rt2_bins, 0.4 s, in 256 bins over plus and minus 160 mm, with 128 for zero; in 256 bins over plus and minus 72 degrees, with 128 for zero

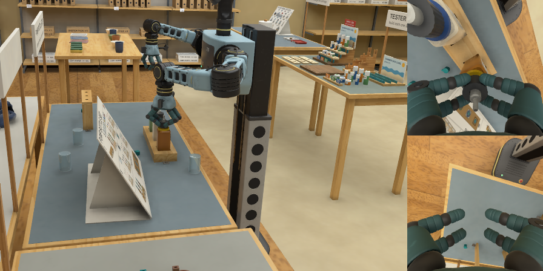R 293 -404 200, 0 0 -100, -27 96 0, 28, tips 19 -22 109, 19 22 109, -19 22 109, -19 -22 109. L 337 224 121, 0 0 -100, -85 53 0, 11, tips 19 13 108, 19 -14 108, -19 -14 108, -19 14 108. Base. Camera 635 1873 728, -25 -90 -35, -97 25 5

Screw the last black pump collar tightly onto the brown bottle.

0 128 128 128 128 128 128 191 128 128 128 128 128 128 128 128 128 128 128 128 128 128 128 128 128 128 207 128 137 130 128 117 132 128 117 132 128 139 132 128 128 128
